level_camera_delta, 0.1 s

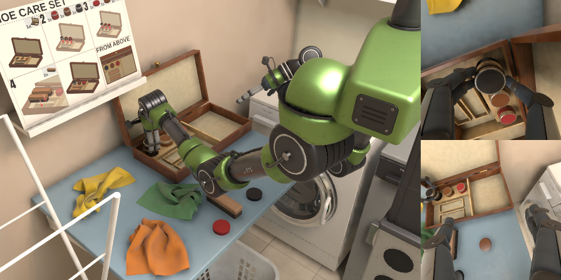R 154 713 1255, -48 77 42, 75 11 65, 126, tips 0 -75 146, 12 74 147, -12 74 147. L -221 869 1184, -4 99 9, -40 -10 91, 44, tips 0 30 145, 12 -32 146, -12 -30 146. Base. Camera 1815, 0 59 81, 100 1 0

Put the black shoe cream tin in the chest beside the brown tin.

R500500500500500500500t500500500 L500503499500500500485t500485496i500514497m500513497 B500500500
